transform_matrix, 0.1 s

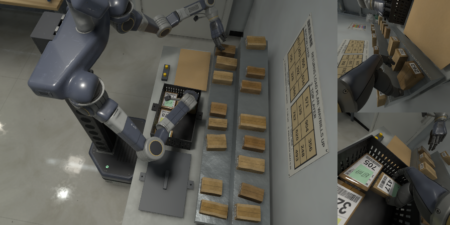R 423 86 62, 2 0 -100, 4 100 0, 52, tips 15 13 124, 24 80 125, 6 80 126, -10 43 56, -22 42 51. L 570 479 156, 64 0 -77, 0 100 -1, 82, tips 15 2 124, 24 -95 126, 6 -95 125, -10 -40 66, -22 -39 60. Base. Camera 448 -649 1312, -8 47 -88, 98 18 0
right matrix: -0.999 0.035 0.023 0.423 0.035 0.999 0.000 0.086 -0.023 0.001 -1.000 0.062; gripper: 0.052; thumb: 0.015 0.013 0.124; index: 0.024 0.080 0.125; middle: 0.006 0.080 0.126; ring: -0.010 0.043 0.056; little: -0.022 0.042 0.051
left matrix: -0.767 -0.003 0.642 0.570 -0.006 1.000 -0.002 0.479 -0.642 -0.005 -0.767 0.156; gripper: 0.082; thumb: 0.015 0.002 0.124; index: 0.024 -0.095 0.126; middle: 0.006 -0.095 0.125; ring: -0.010 -0.040 0.066; little: -0.022 -0.039 0.060
base: 0.000 0.000 0.000

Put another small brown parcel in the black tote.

right matrix: -0.999 0.036 0.024 0.423 0.036 0.999 0.001 0.086 -0.024 0.002 -1.000 0.052; gripper: 0.037; thumb: 0.016 0.028 0.122; index: 0.023 0.072 0.124; middle: 0.006 0.074 0.125; ring: -0.011 0.042 0.056; little: -0.021 0.041 0.051
left matrix: -0.766 -0.003 0.643 0.570 -0.006 1.000 -0.002 0.479 -0.643 -0.005 -0.766 0.156; thumb: 0.015 0.001 0.124; little: -0.021 -0.039 0.060
